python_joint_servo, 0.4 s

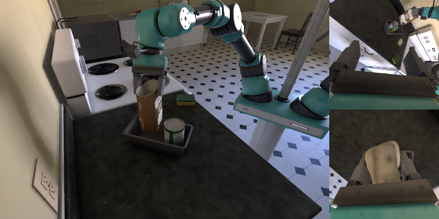R joints -2 43 45 -6 65 152, 826 -343 266, 45 22 -86, 44 -90 0, 60. L joints -26 -7 123 137 -13 64, 428 65 356, 79 -40 -46, -10 -83 55, 94. Camera 1156 -27 526, -64 -50 -59, -60 80 -3
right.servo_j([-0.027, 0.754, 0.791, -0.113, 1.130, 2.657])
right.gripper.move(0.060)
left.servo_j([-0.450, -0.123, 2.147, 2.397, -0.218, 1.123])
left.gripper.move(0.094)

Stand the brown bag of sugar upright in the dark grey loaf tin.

right.servo_j([0.015, 0.637, 1.116, -0.187, 0.896, 2.807])
right.gripper.move(0.050)
left.servo_j([-0.452, -0.123, 2.147, 2.395, -0.220, 1.126])
